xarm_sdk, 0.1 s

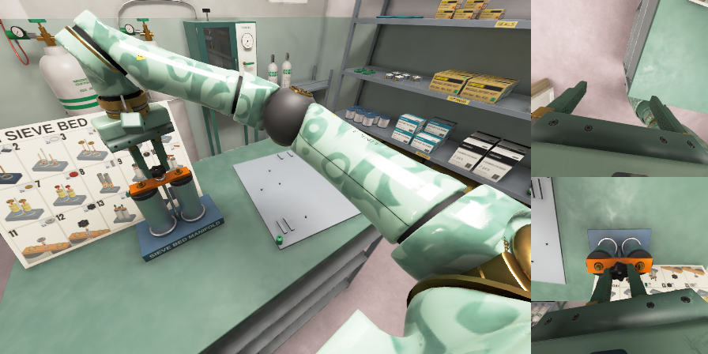R 562 -37 209, 0 0 -100, -22 98 0, 27. L 410 407 232, 0 0 -100, 0 -100 0, 110. Base. Head -34 40. Camera 163 -47 460, 63 -43 -65, -56 -83 0
right.set_servo_cartesian([562.3, -37.2, 209.4, 179.9, 0.0, -167.3])
right.set_gripper_position(208)
left.set_servo_cartesian([409.6, 407.0, 232.0, 180.0, 0.1, 0.0])
left.set_gripper_position(850)
base.move(0.0, 0.0, 0.0)
head.move(-34.3, 40.2)

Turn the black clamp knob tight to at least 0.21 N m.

right.set_servo_cartesian([562.4, -37.8, 209.8, 179.9, -0.1, -167.1])
right.set_gripper_position(0)
left.set_servo_cartesian([409.3, 406.5, 232.3, 180.0, 0.0, 0.0])
base.move(0.0, 0.1, 0.0)
head.move(-34.2, 40.2)
